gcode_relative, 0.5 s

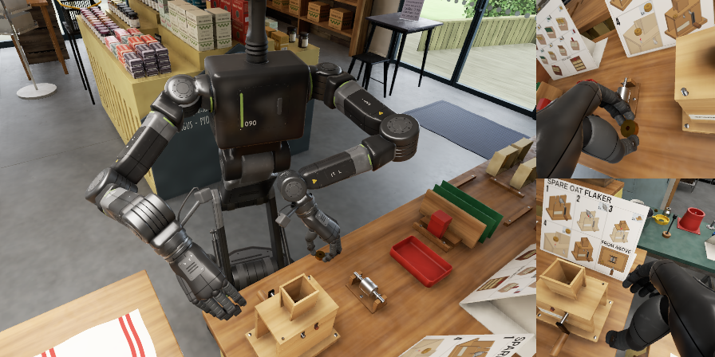R 537 -214 273, -12 44 -89, 96 27 0, 67, tips 15 6 124, 21 88 125, 4 88 125, -12 88 122, -27 86 110. L 415 62 147, 1 0 -100, -66 -75 0, 20, tips 15 -29 124, 23 -64 125, 6 -64 125, -11 -42 56, -22 -42 51. Base. Camera 953 -279 884, -75 25 -61, 30 95 3

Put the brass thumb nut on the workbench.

T1 G91 G1 X9.3 Y64.5 Z-2.7 A0.0 B0.0 C0.0 S67.0
T2 G91 G1 X-14.7 Y11.6 Z-92.0 A0.5 B-0.1 C-11.1 S4.8
